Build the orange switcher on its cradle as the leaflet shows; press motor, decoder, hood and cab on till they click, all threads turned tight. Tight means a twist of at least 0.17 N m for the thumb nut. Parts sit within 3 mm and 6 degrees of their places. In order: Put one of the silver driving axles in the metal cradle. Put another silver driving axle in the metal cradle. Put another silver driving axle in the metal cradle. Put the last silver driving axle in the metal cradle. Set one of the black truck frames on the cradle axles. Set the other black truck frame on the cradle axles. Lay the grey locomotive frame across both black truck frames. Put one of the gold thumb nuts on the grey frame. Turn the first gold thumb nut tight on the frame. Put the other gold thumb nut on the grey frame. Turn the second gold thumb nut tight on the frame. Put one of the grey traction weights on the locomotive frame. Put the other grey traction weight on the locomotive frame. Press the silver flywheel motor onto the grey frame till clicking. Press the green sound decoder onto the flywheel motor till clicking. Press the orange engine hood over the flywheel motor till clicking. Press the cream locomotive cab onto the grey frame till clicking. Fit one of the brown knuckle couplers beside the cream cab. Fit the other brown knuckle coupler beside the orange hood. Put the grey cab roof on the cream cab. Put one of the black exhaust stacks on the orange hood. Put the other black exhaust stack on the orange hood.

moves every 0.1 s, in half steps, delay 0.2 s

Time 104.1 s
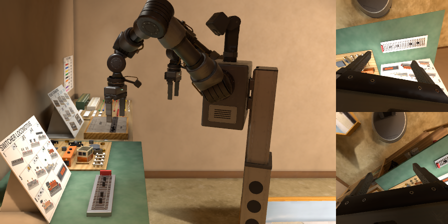C512 R516573672500600500472500404110e518490733 L458582584500600500472500404110e496486540

hold
R500494500 L500494500
R500480500e500482500 L500480500e500482500
R500464500e500464500 L500462500e500464500
R502452501e500452500 L502452501e500452500
R502450501e502452501 L502450501e500452500
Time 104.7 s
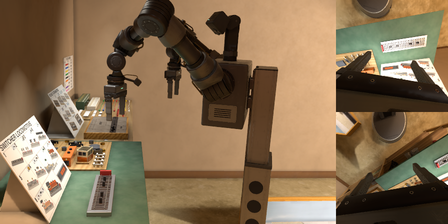C512 R516570672500600500472500404110e519489733 L458579584500600500472500404110e496485540

R500456500e500456500 L500456500e500454500
R500472500e496468499 L500470500e496466501
hold
hold
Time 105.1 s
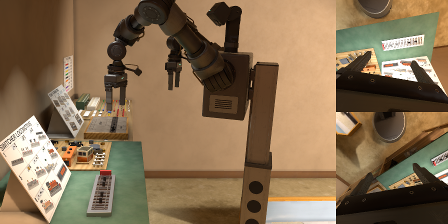C512 R516561672500600500472500404110e519478733 L458569584500600500472500404110e496474540

hold
hold
hold
R500498500
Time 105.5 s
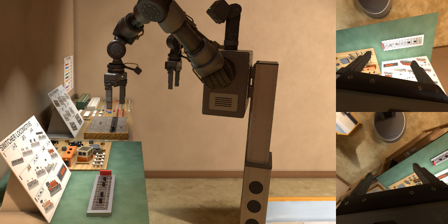C512 R516561672500600500472500404110e518477733 L458569584500600500472500404110e496473540

L500500500 B501500504
B502500512
B504500522
B506500531
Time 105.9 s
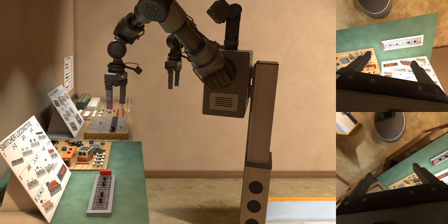C512 R516560671500600500472500404110e518477733 L459569584500600500473500404110e496473540

L501500496 B507500540
B508500549
B510501557
R501500498 L501500498 B512501563
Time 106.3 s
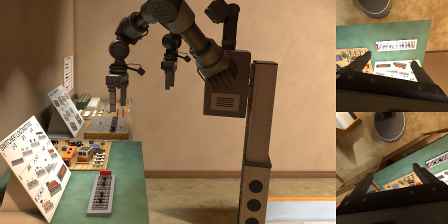C512 R510560664500600500483500402110e508477726 L463569571500600500483500401110e503473532

B513501569
B513501573
B514501577
B514501578
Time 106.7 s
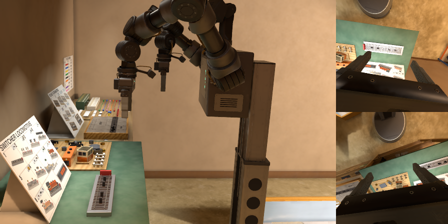C512 R502561649500600500502500400110e488477710 L474569548500600500503500400110e521473519

B514501580
B514501580
B514501578
B514501576
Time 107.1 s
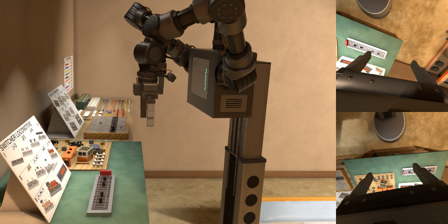C512 R497560626500600500529500404110e465477678 L497569521500600500530500405110e553473505

B514501572
B512501566
B511501561
B510501554
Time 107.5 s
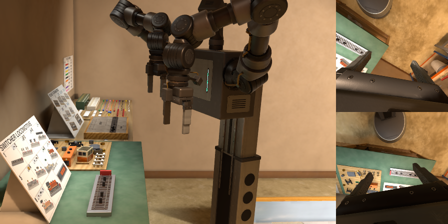C512 R496561609500600500548500412110e456477657 L517569506500600500548500412110e572473502

B508501546
B507501537
L499498502 B505500528
B503500519
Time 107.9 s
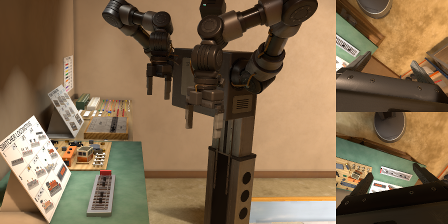C512 R499560596500600500561500421110e451477635 L536569497500600500561500421110e592473502

L497498503 B501500509
R499498504 B501500508
B500500518
B500500533
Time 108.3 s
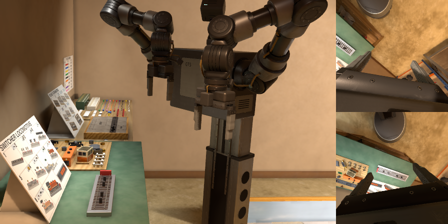C512 R500560592500600500565500424110e450477627 L542569496500600500565500424110e599473503

R503500497 L505502497 B500500548
B500500559
B500500566
B500500569
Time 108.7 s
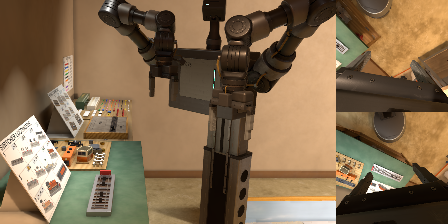C512 R506560583500600500575500433110e452477611 L561569493500600500575500434110e617473508

R499500502 B500500570
B500500565
B500500556
B500500544
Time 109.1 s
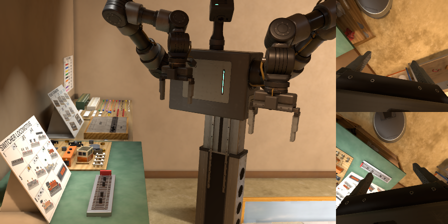C512 R517560573500600500585500448110e458477594 L587569495500600500586500449110e637473518

B500500530
L496498501 B500500514
R495500503 L492498502
hold
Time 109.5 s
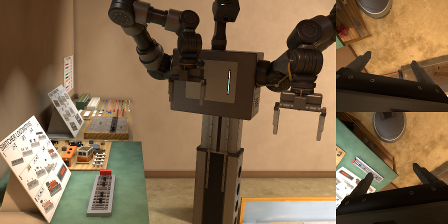C512 R526560568500600500591500459110e465477579 L605569498500600500591500459110e652473529

hold
L502500500
hold
hold
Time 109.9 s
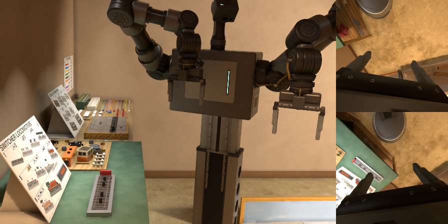C512 R525560568500600500591500459110e465477579 L603569499500600500591500459110e653473529

hold
hold
B500500497
B500500488
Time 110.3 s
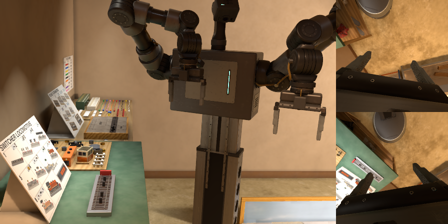C512 R525560568500600500591500459110e465477579 L604569499500600500591500459110e653473529

B500500479
B500500479
hold
hold
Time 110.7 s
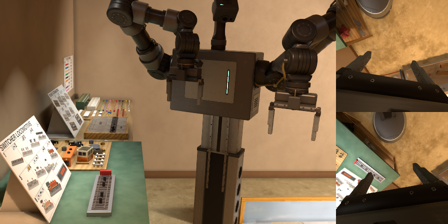C512 R522560570500600500589500454110e462477584 L597569497500600500589500455110e647473525

hold
R504500499500500500460 B500500500
R496506499500504500460
R483516498500510500460e493496506
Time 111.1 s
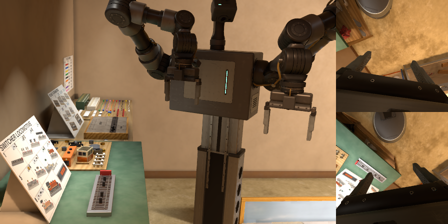C512 R522560570500600500589500454110e462477584 L597569497500600500589500454110e647473525

R466532496500518500500e484500510
R453548495500528500473e470518503
R441566494500538500500e453544495
R430576490500546500500
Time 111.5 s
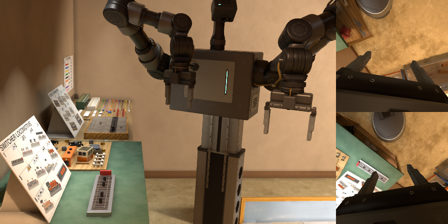C512 R517565570500600500584500446073e460477585 L596569497500600500589500454110e647473525

R422582492500550500500
R421584497500552500500
R420584503500554500500
R419580507499554502500
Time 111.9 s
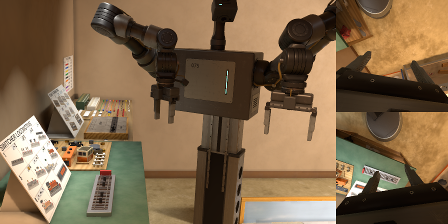C512 R503580568500600501563500422068e449488584 L596569497500600500589500454110e647473525

R421578513499556502500
R420578519500558500500e437562536
R420576528500560500500
R419574532498560500500
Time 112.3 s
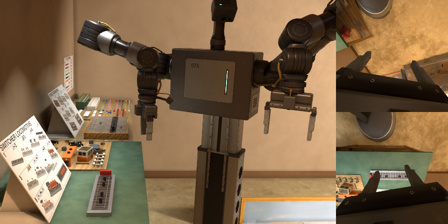C512 R487597570500600501528501404068e436503587 L596569497500600500589500454110e647473525

R421570540498560500500
R425566547500560500500
R427562555500562502500
R430558560500562502500
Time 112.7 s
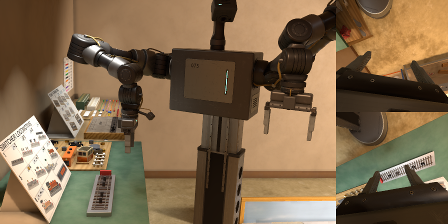C512 R471612577500600500486500401068e423516598 L596569497500600500589500454110e647473525

R432554566498562500500e453544594
R433550572498562500500e456542605
R435544580500560500500e460544615
R438540585500560500500e466538623
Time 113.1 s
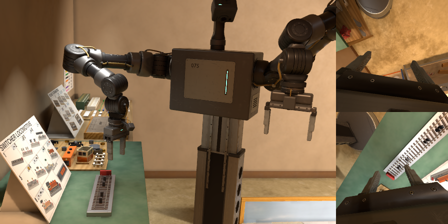C512 R457624589500600500445500416068e412527615 L596569497500600500589500454110e647473525

R440534591500560502500
R445532596500558502500
R449526597500556500500
R454524598500554500500
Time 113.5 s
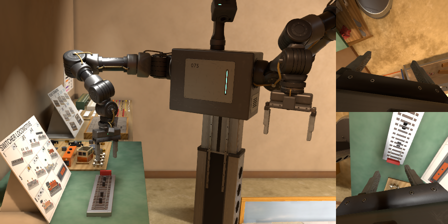C512 R444632607500600500416500446068e405534639 L596569497500600500589500454110e647473525

R460522590500548500500
R465520576500540502500
R474518556500528502500
R483516539500520500500
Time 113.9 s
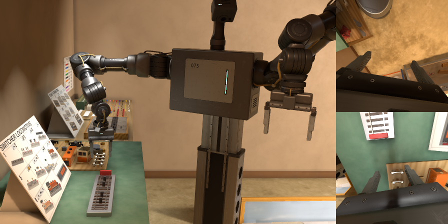C512 R435637627500600500402500482068e407538672 L596569497500600500589500454110e647473525

R491512521500512500500
R495510512
hold
R500504502
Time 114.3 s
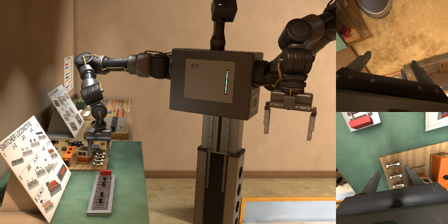C512 R432640633500600500400500492068e409538679 L596569497500600500589500454110e647473525

hold
hold
hold
R497516495
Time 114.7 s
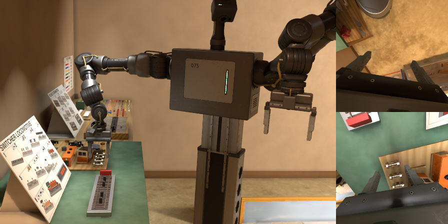C512 R432640633500600500400500492068e409539679 L596569497500600500589500454110e647473525

R496534491
R499544494500498500500
R499542496
R500532500
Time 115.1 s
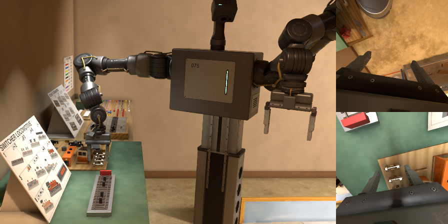C512 R432645632500600501400500492068e408539677 L596569497500600500589500454110e647473525

R500518500
R500508502
R500502500
hold
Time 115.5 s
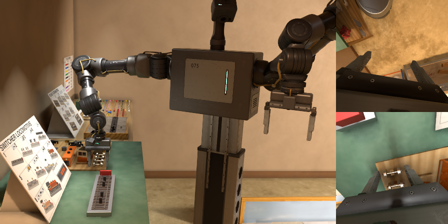C512 R432650632500600500400500492068e408542673 L596569497500600500589500454110e647473525

R500500500500500500472
hold
hold
hold
hold
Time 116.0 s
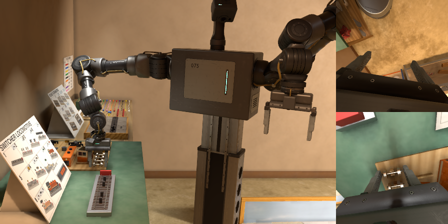C512 R432651632500600500400500492053e408542673 L596569497500600500589500454110e647473525

hold
R500490500
R501478498
R504462491
R505452480
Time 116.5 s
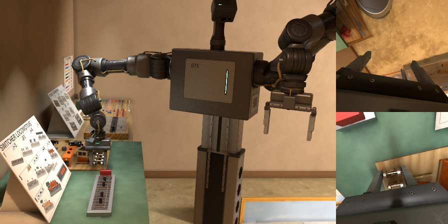C512 R432650632500600500400500491051e408542674 L596569497500600500589500454110e647473525

R508454457
R513464435
R520480411
R522492394
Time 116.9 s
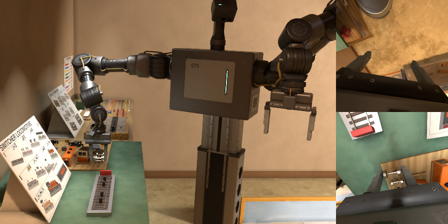C512 R433641626500600500400500492051e407540673 L596569497500600500589500454110e647473525

R524500387
R526502387
R527502389
R526502387
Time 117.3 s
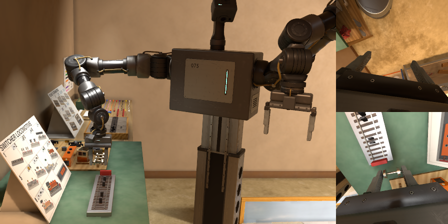C512 R437639605500600501400500492051e405540649 L596569497500600500589500454110e647473525

R524502387
R526502385498498500500
R526502385
R524502387
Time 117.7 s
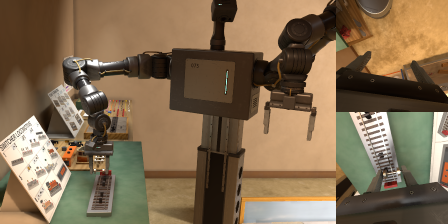C512 R442640582500600501400500492051e408541625 L596569497500600500589500454110e647473525

R524502387
R525502391
R522504402
R518508413e549502431
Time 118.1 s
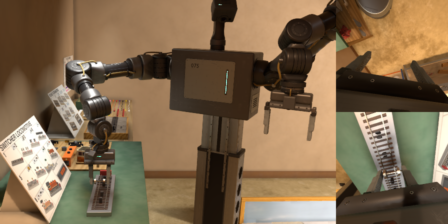C512 R448641556500600500400500491051e419543601 L596569497500600500589500454110e647473525

R513510435
R510510456
R505508476
R503508489
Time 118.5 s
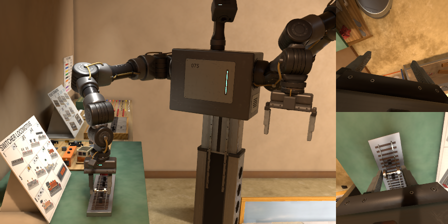C512 R451642543500600500400500491051e426544591 L596569497500600500589500454110e647473525

R499506496
R500504500
hold
hold
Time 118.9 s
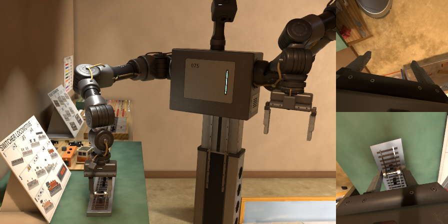C512 R451644540500600500400500491051e429545588 L596569497500600500589500454110e647473525

hold
R501504498
R503508495500498500500
R503508495
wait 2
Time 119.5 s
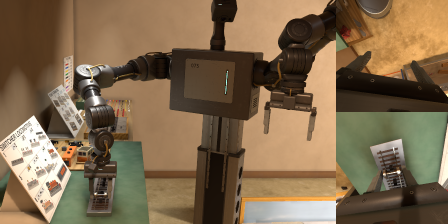C512 R452645540500600500400500490051e429546588 L596569497500600500589500454110e647473525

R500500500
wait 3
R500502500
R500506500
R500508500
R500508500
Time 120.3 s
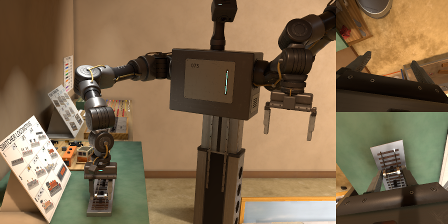C512 R452646540500600500401500490051e430546588 L596569497500600500589500454110e647473525

R498508500
R499506502
R500504502
R500504502
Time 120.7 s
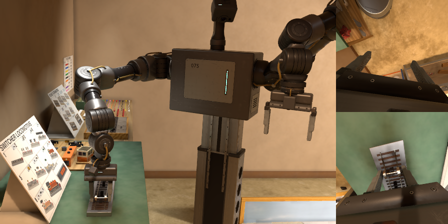C512 R452647539500600500401500490051e430547587 L596569497500600500589500454110e647473525

hold
R500506502502500500511
hold
hold
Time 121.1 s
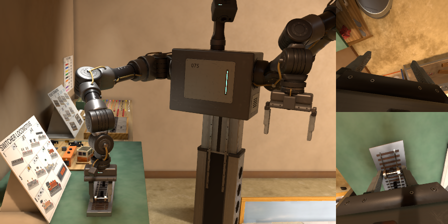C512 R452647539500600500401500490051e430547587 L596569497500600500589500454110e647473525

hold
hold
hold
hold
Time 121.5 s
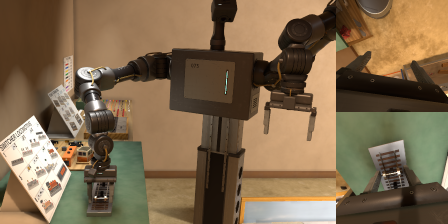C512 R452648540500600501401500490062e430548587 L596569497500600500589500454110e647473525

R500490500
R499480504
R497468515
R493464531
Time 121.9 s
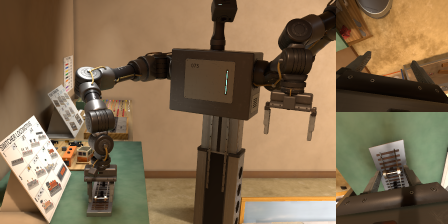C512 R452647540500600501401500490062e430547587 L596569497500600500589500454110e647473525

R488464554
R482472578
R480478597
R476484607
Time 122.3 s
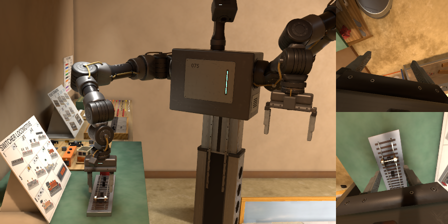C512 R450640548500600500401500490062e425543592 L597569497500600500589500454110e647473525

R478488612500502500500
R478488612
R478488612e460484596
R477488610
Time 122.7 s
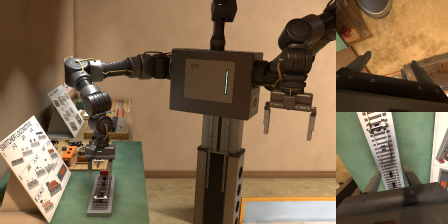C512 R446637569500600500400500491062e414541609 L596569497500600500589500454110e647473525

R477488610
R477488610
R477488610
R478488612
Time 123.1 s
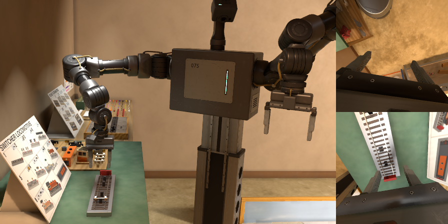C512 R441634592500600500400499491062e407538630 L596569497500600500589500454110e647473525

R476488613502502500500
R477488610
R477488608
R478488606
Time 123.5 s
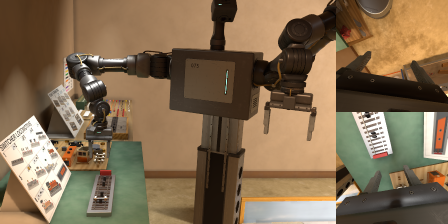C512 R436632617500600500400500491062e405537662 L596569497500600500589500454110e647473525

R480492597
R485498582
R488502562
R491504541
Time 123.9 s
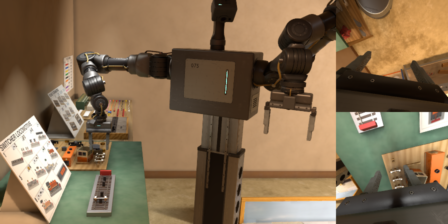C512 R432630635500600500400500491062e410537683 L596569497500600500589500454110e647473525

R494506524
R497508511
R499506504
hold
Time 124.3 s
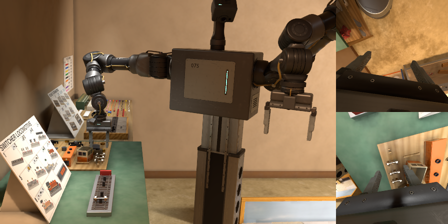C512 R431631642500600500400500491062e415537695 L596569497500600500589500454110e647473525

R500502500
hold
hold
hold
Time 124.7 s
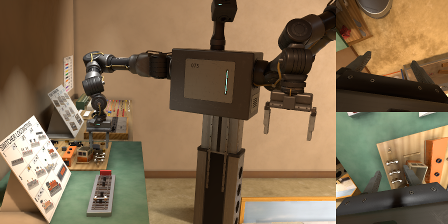C512 R431632643500600501400500492062e416537695 L596569497500600500589500454110e647473525

R498516500
R498536500
R500558500
R500568500
R500564500
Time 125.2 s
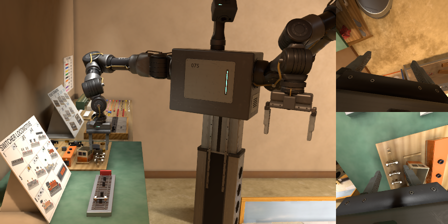C512 R430637643500600501400500492062e414538692 L596569497500600500589500454110e647473525

R500552500
R500532500
R500518502
hold
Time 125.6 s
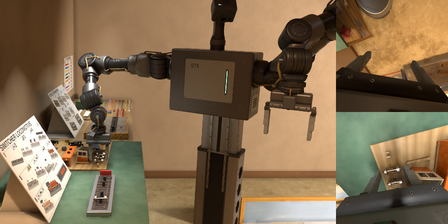C512 R430649643500600501400500491062e412540686 L596569497500600500589500454110e647473525

hold
R500500500
R500500500500500498478
R500500500
